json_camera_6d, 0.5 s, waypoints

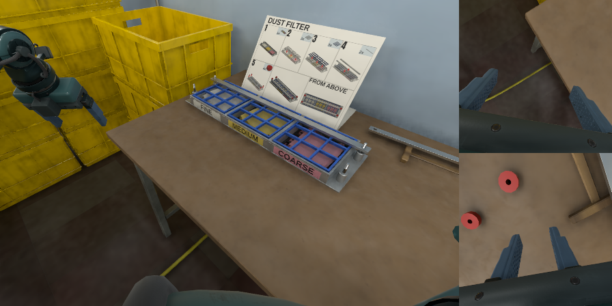R 740 155 384, 0 73 68, 86 -35 38, 39. L -370 -79 551, 0 46 89, 100 -3 2, 100. Base. Head -17 43. Camera 462, 0 -73 -68
{"right": {"position": [0.740, 0.155, 0.384], "rotation": [-0.511, -0.584, 0.631, 0.859, -0.346, 0.376], "gripper": 0.039}, "left": {"position": [-0.370, -0.079, 0.551], "rotation": [-0.032, -0.889, 0.457, 0.999, -0.028, 0.015], "gripper": 0.100}, "base": [0.000, 0.000, 0.000], "head": [-0.299, 0.749]}

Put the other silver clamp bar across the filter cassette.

{"right": {"position": [0.740, 0.155, 0.384], "rotation": [-0.511, -0.584, 0.631, 0.859, -0.347, 0.376], "gripper": 0.039}, "left": {"position": [-0.370, -0.079, 0.551], "rotation": [-0.032, -0.889, 0.457, 0.999, -0.028, 0.015], "gripper": 0.100}, "base": [-0.007, -0.008, 0.039], "head": [-0.299, 0.749]}
